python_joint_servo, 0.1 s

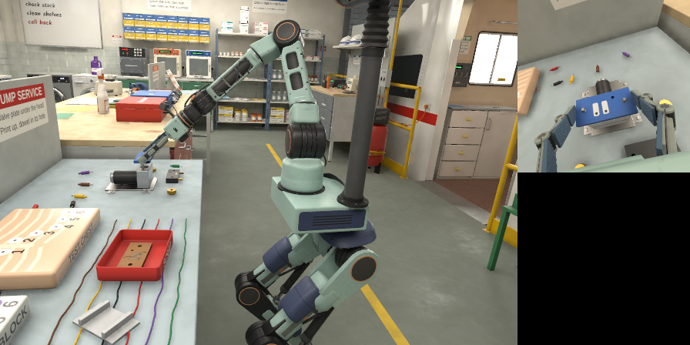R joints 95 32 65 126 -125 0 -95, 522 -257 111, 73 -5 -68, -7 -100 1, 111. Torso joints 224. Base. Camera 397 1008 455, -21 -93 -31, -98 21 5
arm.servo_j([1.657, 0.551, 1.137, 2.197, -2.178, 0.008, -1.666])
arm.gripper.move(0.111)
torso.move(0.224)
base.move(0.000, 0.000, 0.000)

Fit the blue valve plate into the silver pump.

arm.servo_j([1.665, 0.581, 1.149, 2.204, -2.188, 0.034, -1.676])
arm.gripper.move(0.105)
